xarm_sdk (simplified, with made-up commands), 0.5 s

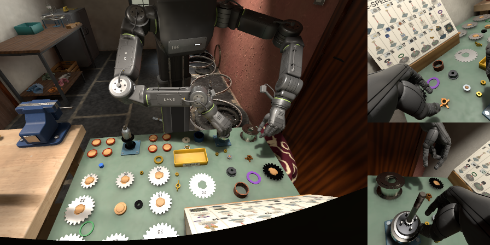R 484 24 893, -14 25 -96, 88 48 0, 8, tips 13 26 104, 13 56 105, 5 36 61, -8 34 54, -18 33 49. L 578 132 929, -17 -30 -94, -88 48 0, 11, tips 12 -22 105, 12 -56 106, 6 -36 63, -8 -34 55, -18 -33 50. Base. Camera 910 -321 1404, -70 27 -66, 36 93 0
right.set_servo_cartesian([484.1, 23.6, 892.5, -180.0, -16.4, 118.5])
right.set_gripper_position(82)
right.move_thumb(12.6, 25.5, 103.9)
right.move_index(13.2, 55.7, 104.6)
right.move_middle(5.4, 36.1, 60.9)
right.move_ring(-8.0, 33.7, 54.2)
right.move_little(-17.9, 33.1, 48.9)
left.set_servo_cartesian([577.9, 132.3, 928.9, -179.9, -20.2, -118.9])
left.set_gripper_position(118)
left.move_thumb(12.4, -22.2, 104.7)
left.move_index(12.4, -55.7, 105.6)
left.move_middle(5.5, -36.3, 62.6)
left.move_ring(-8.2, -33.5, 55.0)
left.move_little(-18.0, -32.8, 49.8)
base.move(0.0, 0.0, 0.0)

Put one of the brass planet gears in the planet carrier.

right.set_servo_cartesian([531.7, -26.5, 862.4, -180.0, -7.2, 105.9])
right.set_gripper_position(113)
right.move_thumb(12.8, 22.5, 104.7)
right.move_index(13.2, 56.5, 105.4)
right.move_middle(5.3, 36.2, 61.9)
right.move_ring(-8.1, 33.7, 55.2)
right.move_little(-18.1, 33.1, 50.0)
left.set_servo_cartesian([578.0, 132.3, 928.8, -180.0, -20.1, -118.9])
left.set_gripper_position(121)
left.move_thumb(12.2, -22.1, 104.7)
left.move_index(12.2, -55.7, 105.6)
left.move_middle(5.5, -36.3, 62.8)
left.move_little(-17.7, -32.8, 49.5)
